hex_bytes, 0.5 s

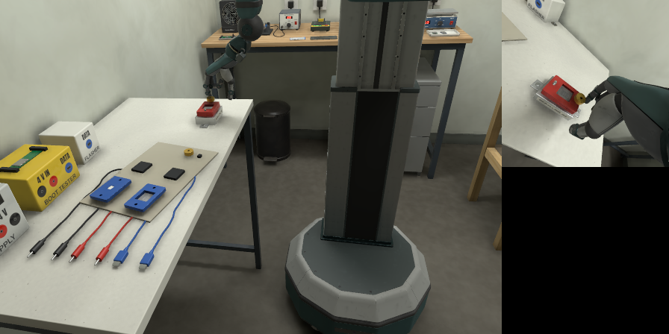R -128 423 1115, 0 100 0, -96 0 29, 34, tips 15 14 124, 15 83 125, 6 43 74. Base. Camera 1334, -4 53 85, 100 7 0

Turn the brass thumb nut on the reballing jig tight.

A0B7E78097FC8096EFAB880080080080B7FB7FB800800800800800800
